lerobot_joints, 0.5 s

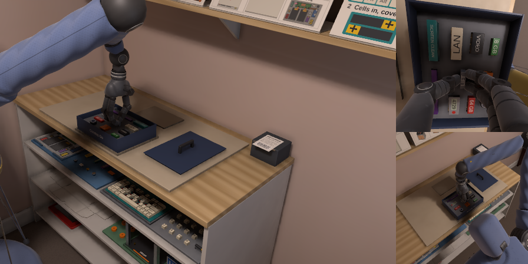R joints 129 31 -123 123 -64 25 -16, 617 -136 80, -7 -1 -100, -97 -22 7, 6, tips 0 -13 176, 15 16 178, -15 15 178. Torso joints 498. Base. Camera 12 -1432 782, 55 69 -47, 80 -59 7
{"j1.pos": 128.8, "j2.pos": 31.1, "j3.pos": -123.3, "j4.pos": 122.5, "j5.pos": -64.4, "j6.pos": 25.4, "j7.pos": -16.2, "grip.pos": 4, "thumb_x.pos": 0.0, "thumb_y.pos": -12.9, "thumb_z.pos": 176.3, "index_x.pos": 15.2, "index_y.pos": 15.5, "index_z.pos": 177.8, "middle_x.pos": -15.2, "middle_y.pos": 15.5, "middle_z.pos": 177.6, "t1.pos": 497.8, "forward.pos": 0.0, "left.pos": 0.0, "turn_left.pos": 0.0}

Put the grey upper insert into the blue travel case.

{"j1.pos": 128.8, "j2.pos": 31.0, "j3.pos": -123.3, "j4.pos": 122.4, "j5.pos": -64.4, "j6.pos": 25.5, "j7.pos": -16.3, "grip.pos": 10, "thumb_x.pos": 0.0, "thumb_y.pos": -16.8, "thumb_z.pos": 176.6, "index_x.pos": 15.2, "index_y.pos": 20.4, "index_z.pos": 178.1, "middle_x.pos": -15.2, "middle_y.pos": 20.3, "middle_z.pos": 178.0, "t1.pos": 497.8, "forward.pos": 0.0, "left.pos": 0.0, "turn_left.pos": 0.0}
